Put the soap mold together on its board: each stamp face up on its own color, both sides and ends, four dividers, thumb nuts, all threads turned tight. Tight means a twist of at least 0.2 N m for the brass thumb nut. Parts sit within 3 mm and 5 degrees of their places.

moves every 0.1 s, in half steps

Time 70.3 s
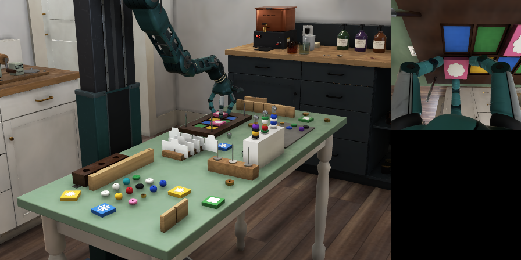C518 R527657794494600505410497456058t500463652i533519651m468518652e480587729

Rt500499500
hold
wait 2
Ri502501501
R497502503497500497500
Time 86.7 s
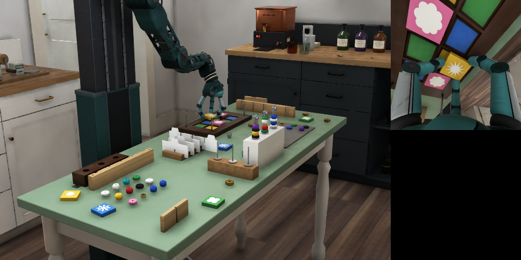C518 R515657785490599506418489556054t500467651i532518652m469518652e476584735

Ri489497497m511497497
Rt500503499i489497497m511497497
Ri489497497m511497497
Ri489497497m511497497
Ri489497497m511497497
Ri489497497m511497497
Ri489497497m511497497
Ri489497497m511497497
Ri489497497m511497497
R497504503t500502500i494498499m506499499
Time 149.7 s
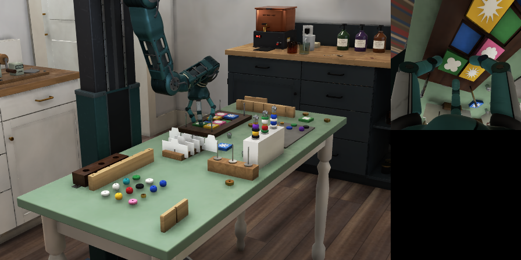C518 R505655758509599494582489444063t500460652i534520652m466520653e469602703

R501502499
R500500500
R497498503503500503500
R493494504506500506500
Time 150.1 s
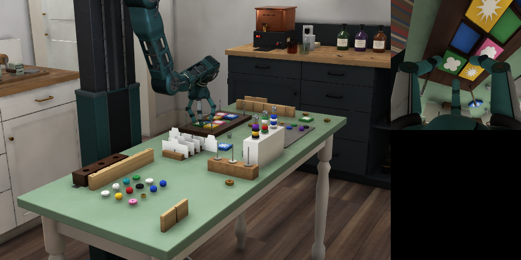C518 R505654758508599495582490444063t500460652i534520652m466520653e469601703

R493486504506500508500
R493484504506500508500
R496490504504500507500
hold
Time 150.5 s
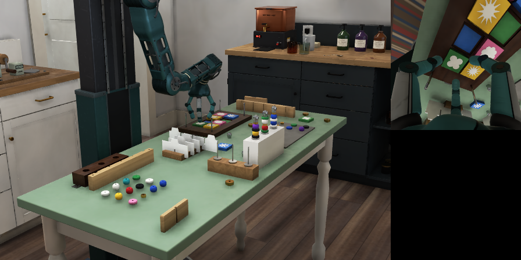C518 R504651759503600498583497444063t500460652i534520652m466520653e470601703

hold
hold
hold
R504492493500506500500t500497500i503502500m497502500
R512480484500514500500
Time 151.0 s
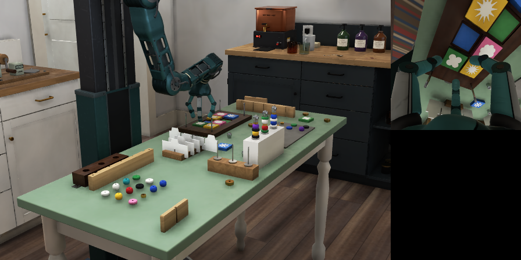C518 R505650758503600498581497441065t500459652i535520652m465520653e470601703

R523470470500524500500
R533462454500534500500
R539458438500546500500
R542460427500554500500
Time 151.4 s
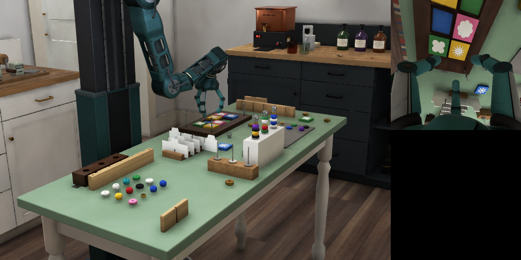C518 R511642748502600498564497424069t500458652i537521652m463521653e470603698

R542474415499558501500
R540490411499562501500
R534504409500564500500
R529516406500564500500
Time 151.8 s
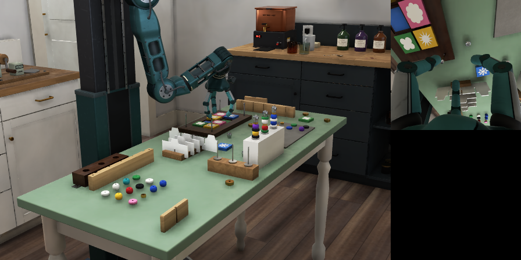C518 R520639729500600499523499403069t500458652i537521652m463521653e466604689

R522528407499564499500
R516538408499562499500
R510540413500560497500
R504538421500556497500
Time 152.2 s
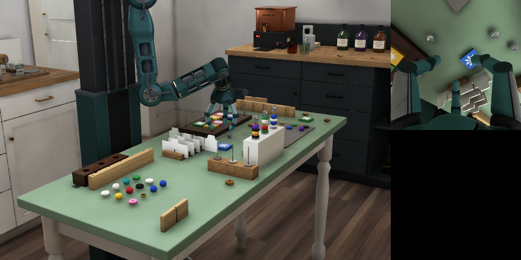C518 R525646706499600500471500404069t500458652i537521652m463521653e456606683

R498534435499546499500
R497528451499536499500
R499522469499524499500
R498518484499514499500
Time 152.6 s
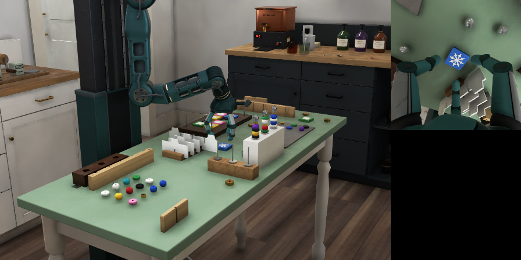C518 R525652696500600500448500414069t500458652i537521652m463521653e449606683

R497512494
hold
hold
hold
hold
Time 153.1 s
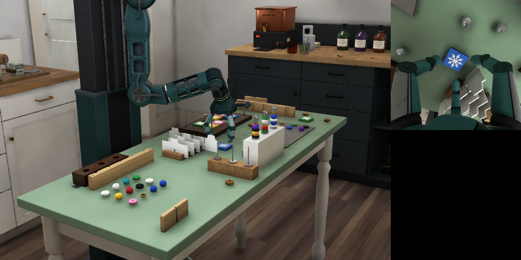C518 R525653696500600500447500415069t500458652i537521652m463521653e448606683

R499510501
R499520501
R497528503
R497530503500498500500
